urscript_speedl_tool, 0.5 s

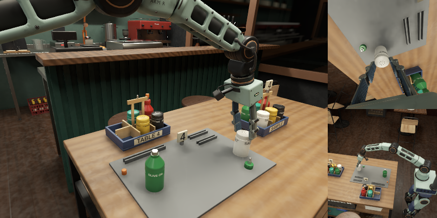R 282 311 605, 26 95 15, -49 0 87, 49. Base. Camera 416, 1 37 93, 100 -2 0

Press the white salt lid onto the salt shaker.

speedl(in_tool([-0.024, 0.000, -0.076, 0.00, 0.00, 0.00]), a=5)
rq_move(188)
set_base([0.000, 0.000, 0.000])
